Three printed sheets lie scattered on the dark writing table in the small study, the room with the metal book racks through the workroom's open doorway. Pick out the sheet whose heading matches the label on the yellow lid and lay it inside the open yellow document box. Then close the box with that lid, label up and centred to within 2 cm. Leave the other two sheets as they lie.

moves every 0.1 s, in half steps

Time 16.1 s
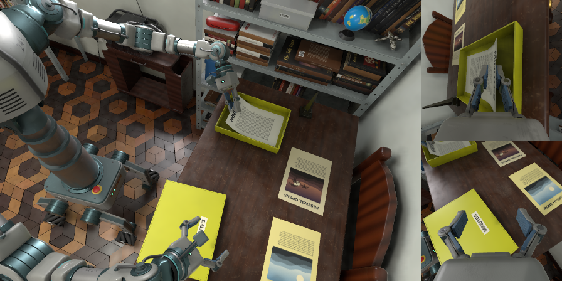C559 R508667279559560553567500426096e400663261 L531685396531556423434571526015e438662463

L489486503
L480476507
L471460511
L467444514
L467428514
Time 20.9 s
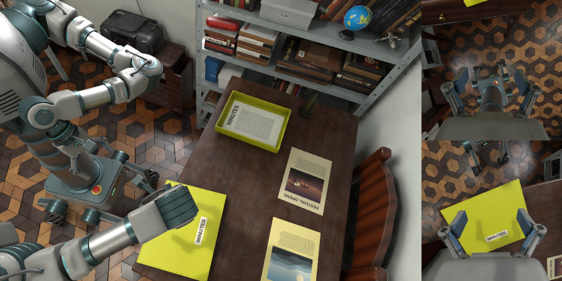C559 R476670297477594524554491584096e414631256 L425670329536592486451506413090e453642395

R478496515488468498500e510470503 L433496455499472518500e480468434
R480496514488468498500e509470505 L438496460500474516500e482462442
R485496510490474497500e509476505 L451498470498480512500e487464458
R488498509494482499500e507482504 L465498480498486508500e493468475
R493498505496490500500 L482498492499494506500e499480490
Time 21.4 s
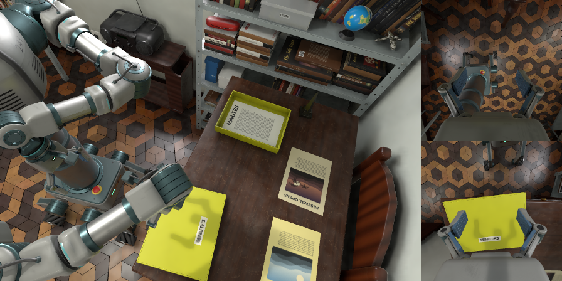C559 R472670299475596509531499595096e415624256 L411670319527596492470501405094e449632380

R497496505 L494496499
L499496502499500502500
hold
hold
hold
L500498504
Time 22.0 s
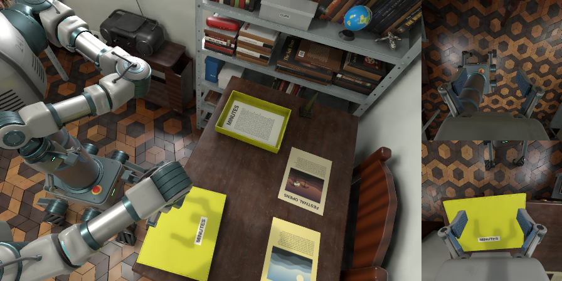C559 R472670299475596507529500596096e416624256 L410669318525597492471500404094e449631380

R498496503
L500498504
R498496503
hold
hold
B502500500
